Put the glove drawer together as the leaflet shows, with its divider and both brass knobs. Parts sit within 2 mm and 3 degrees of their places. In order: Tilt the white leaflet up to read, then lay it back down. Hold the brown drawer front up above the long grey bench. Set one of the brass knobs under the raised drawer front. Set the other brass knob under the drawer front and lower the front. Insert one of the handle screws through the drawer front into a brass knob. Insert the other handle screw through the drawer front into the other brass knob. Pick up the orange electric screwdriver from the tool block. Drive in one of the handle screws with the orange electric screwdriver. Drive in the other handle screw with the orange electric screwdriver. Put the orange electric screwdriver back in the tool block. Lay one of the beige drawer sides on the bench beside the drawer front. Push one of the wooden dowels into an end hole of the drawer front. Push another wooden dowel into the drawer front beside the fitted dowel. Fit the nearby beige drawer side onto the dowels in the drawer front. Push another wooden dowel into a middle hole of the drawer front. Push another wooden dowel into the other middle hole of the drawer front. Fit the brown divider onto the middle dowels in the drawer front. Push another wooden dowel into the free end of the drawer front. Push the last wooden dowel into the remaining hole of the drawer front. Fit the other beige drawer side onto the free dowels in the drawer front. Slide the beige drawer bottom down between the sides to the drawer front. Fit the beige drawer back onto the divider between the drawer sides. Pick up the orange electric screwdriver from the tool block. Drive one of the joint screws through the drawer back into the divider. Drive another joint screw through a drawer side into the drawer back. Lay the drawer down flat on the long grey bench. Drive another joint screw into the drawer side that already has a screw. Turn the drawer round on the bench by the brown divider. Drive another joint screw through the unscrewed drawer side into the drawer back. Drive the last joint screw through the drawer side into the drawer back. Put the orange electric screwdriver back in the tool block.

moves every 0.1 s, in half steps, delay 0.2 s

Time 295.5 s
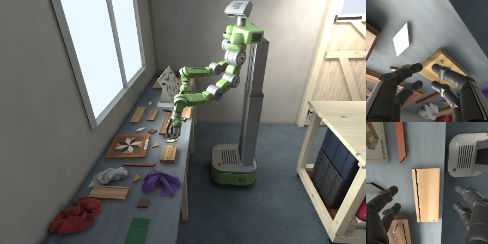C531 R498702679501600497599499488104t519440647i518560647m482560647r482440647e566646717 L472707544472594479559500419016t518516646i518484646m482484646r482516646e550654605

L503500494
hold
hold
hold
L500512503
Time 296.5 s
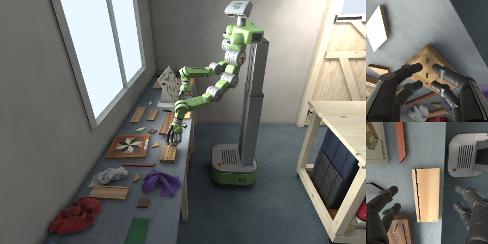C531 R498702679501600497599499488104t519440647i518560647m482560647r482440647e566646717 L473713536471593477563500422016t518516646i518484646m482484646r482516646e549655602

hold
Lt500498500i500502500m500502500r500498500
Lt500496500i500504500m500504500r500496500
Lt500496500
Lt500496500i500504500m500504500r500496500
Lt500496500i500504500m500504500r500496500
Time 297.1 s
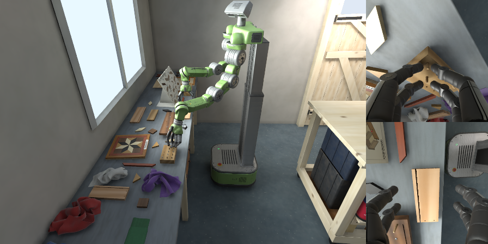C531 R498702679501600497599499488104t519440647i518560647m482560647r482440647e566646717 L473714536471593477563500423010t518513646i518486646m482487646r482513646e549655602

Lt500496500i500504500m500504500r500496500
Lt500496500i500504500m500504500r500496500
Lt500501500i500499500m500504500r500496500
Lm500504500r500496500
Lt500496498i500506498m500504498r500496498
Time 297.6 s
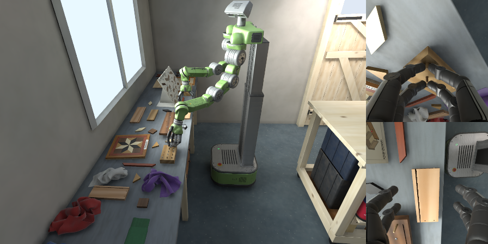C531 R498702679501600497599499488104t519440647i518560647m482560647r482440647e566646717 L473714536471593477563500423003t518509647i518490647m482492646r482508646e549655602

Lt500493498i500509497m500506497r500494497
L501492501
L501482501
L501472501
L503464503
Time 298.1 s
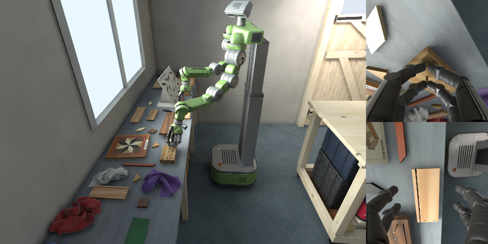C531 R498702679501600497599499488104t519440647i518560647m482560647r482440647e566646717 L473714536471593477563500423001t518508647i518490646m482494646r482506646e549655602

L503462503
L503460503
L503462506
L500464514500502500500
L496470539500508500500
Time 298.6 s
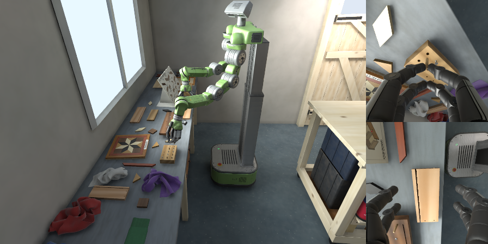C531 R498702679501600497599499488104t519440647i518560647m482560647r482440647e566646717 L473705537471593476563500423001t518508647i518490646m482494646r482506646e549653602

L494474566500514500500
L490474597500518500500
L489472617499522501500e518520554
L487476630499526501500e519522556
L485484633500526500500e517518553
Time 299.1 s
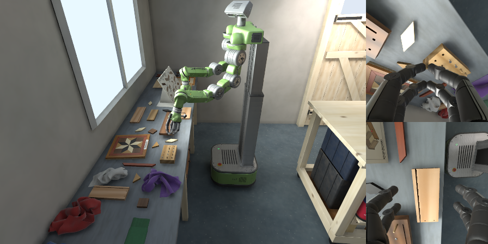C531 R498702679501600498599499488104t519440647i518560647m482560647r482440647e566646717 L470698552469593479555500416001t518508647i518490646m482494646r482506646e551654608

L480494634501526499500
L480500634502528496500
L480502634502528496500
L477500634503528497500
L479498635503528497500
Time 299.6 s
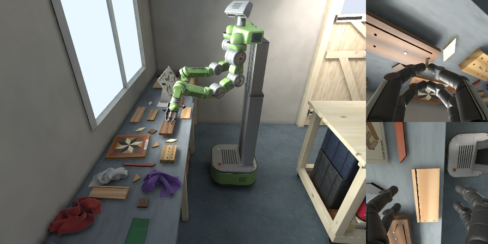C531 R498702679501600497599499488104t519440647i518560647m482560647r482440647e566646717 L466695586465593486534498406001t518508647i518490646m482494646r482506646e556658622

L480496634503528497500
L483498634503528497500
L486498634501526499500
L487506633503526500500
L490514627503526503500
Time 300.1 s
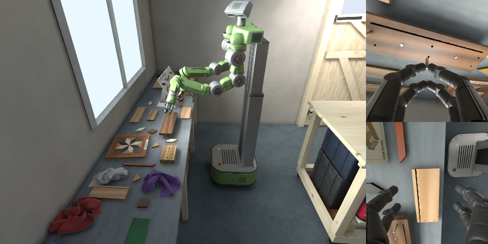C531 R498702679501600497599499488104t519440647i518560647m482560647r482440647e566646717 L460695621466594496510499400001t518508647i518490646m482494646r482506646e556658632

L494520613503524503500
L498522595501520504500
L500528561501512504500
L500532530501506501500
L503522509
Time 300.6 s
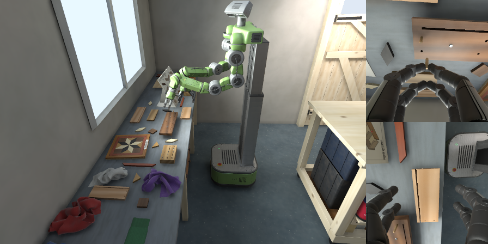C531 R498702679501600497599499488104t519440647i518560647m482560647r482440647e566646717 L458700650464593503490499401001t518508647i518490646m482494646r482506646e555659640

L503508503
hold
hold
L501502499
L501508499
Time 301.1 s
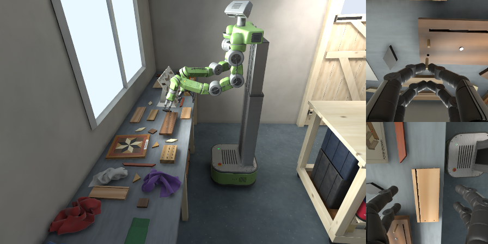C531 R498702679501600497599499488104t519440647i518560647m482560647r482440647e566646717 L458704652464593504489500401001t518508647i518490646m482494646r482506646e556661640

L501512499
L501510499
L501504499
hold
hold
